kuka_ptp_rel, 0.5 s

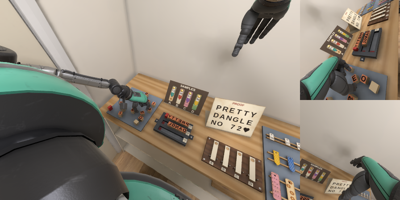R joints 110 11 -85 77 -109 86 -115, 553 52 1224, 0 0 -100, 100 0 0, 96, tips 15 -12 123, 21 106 124, 4 106 125, -13 107 122, -28 104 102. L joints 15 93 -50 115 86 -18 -16, 367 338 863, 1 0 -100, -82 57 -1, 25, tips 15 -19 124, 15 -75 125, 6 -44 74, -10 -40 66, -21 -39 59. Torso joints 334. Base. Head 37 46. Camera 83 49 1389, 52 42 -74, 60 -80 -3

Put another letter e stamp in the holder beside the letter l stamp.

R: PTP_REL {A1 -0.01, A2 -0.05, A3 -0.01, A4 -0.09, A5 0.00, A6 -0.02, A7 -0.04}
L: PTP_REL {A1 -0.47, A2 -1.71, A3 -0.32, A4 -1.46, A5 0.13, A6 0.00, A7 -1.09}
L: GRIP(17.1)
L: SET_thumb({thumb_x -0.4, thumb_y -5.2, thumb_z 0.0})
L: SET_index({index_x 0.1, index_y 5.3, index_z 0.0})
